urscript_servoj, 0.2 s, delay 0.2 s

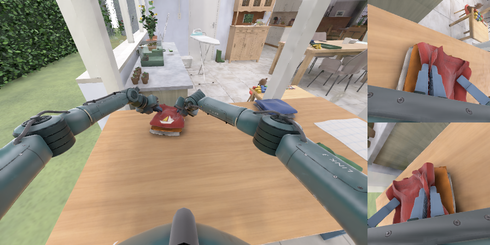R joints 77 3 -86 41 -113 37 -119, 728 20 889, 63 35 -69, -7 -86 -50, 8. L joints 77 21 -85 41 104 -39 14, 739 136 891, 55 -46 -69, -9 -86 50, 5. Torso joints 369. Base. Head 0 39. Camera 115 0 1308, 78 0 -63, 0 -100 0
servoj([1.3422, 0.0475, -1.4963, 0.7214, -1.9767, 0.6491, -2.0848]) # right
rq_move(237) # right
servoj([1.3525, 0.3594, -1.4844, 0.7225, 1.8097, -0.6839, 0.2387]) # left
rq_move(244) # left
set_torso([0.369])
set_base([0.000, 0.000, 0.0000])
set_head([0.0009, 0.6828])

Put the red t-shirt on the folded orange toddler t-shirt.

servoj([1.3247, 0.0024, -1.4901, 0.6244, -1.9596, 0.6060, -2.1384]) # right
servoj([1.3282, 0.3165, -1.4625, 0.6469, 1.8161, -0.6542, 0.1894]) # left
rq_move(250) # left
set_head([0.0009, 0.6844])
